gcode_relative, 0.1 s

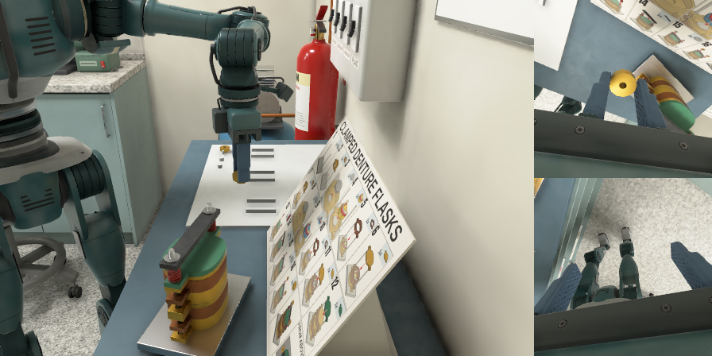R 378 -176 1226, 0 0 -100, 0 -100 0, 110. L 485 258 1034, 1 -1 -100, 90 -43 1, 30. Base. Camera 1038 -150 1347, -69 58 -43, 65 76 0

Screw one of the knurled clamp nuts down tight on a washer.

T2 G91 G1 X7.4 Y-20.2 Z6.1 A0.0 B0.0 C0.0 S0.9
